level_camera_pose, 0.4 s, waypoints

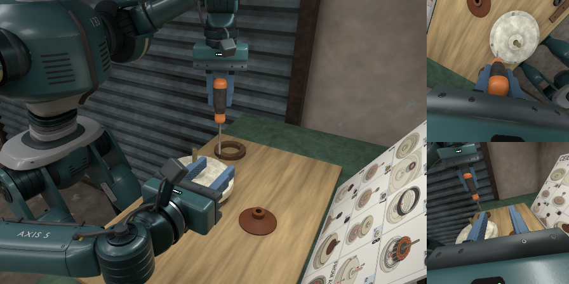R 3 296 432, 50 0 86, 86 0 -50, 44. L 16 256 648, 0 100 0, -99 0 10, 29. Base. Camera 1318, 0 49 87, 100 0 0
R501574358550500586586500450044 L504564412500600500401500510029 B500500500

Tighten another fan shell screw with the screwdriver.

L492564419500600499430499429000
